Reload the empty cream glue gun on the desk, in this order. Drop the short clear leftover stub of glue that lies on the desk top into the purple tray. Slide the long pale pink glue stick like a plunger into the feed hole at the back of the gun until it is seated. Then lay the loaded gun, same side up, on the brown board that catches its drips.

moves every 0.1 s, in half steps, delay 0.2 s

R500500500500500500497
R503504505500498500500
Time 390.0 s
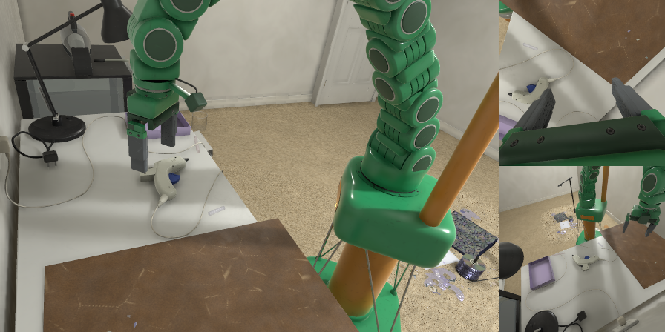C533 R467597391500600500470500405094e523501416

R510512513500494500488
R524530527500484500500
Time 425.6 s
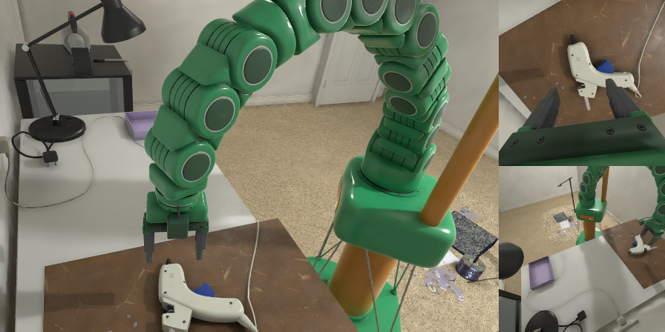C533 R483628358500600501598500521076e524520393

done
